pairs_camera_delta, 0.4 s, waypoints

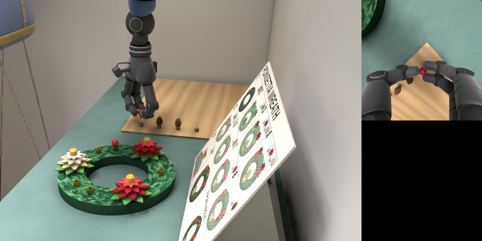R -115 -16 1116, -3 92 40, -57 -35 75, 6, tips 0 -17 158, 15 12 160, -15 12 160. Base. Camera 476, 3 -92 -40

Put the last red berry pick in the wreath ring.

position x=-11 y=+2 z=-77 rotation rx=-0.1 ry=-3.0 rz=-1.1 grip=-4 thumb thumb_x=+0 thumb_y=+2 thumb_z=-1 index index_x=+0 index_y=-1 index_z=+0 middle middle_x=+0 middle_y=-1 middle_z=-1 | base forward=+0 left=+0 turn_left=+0.0
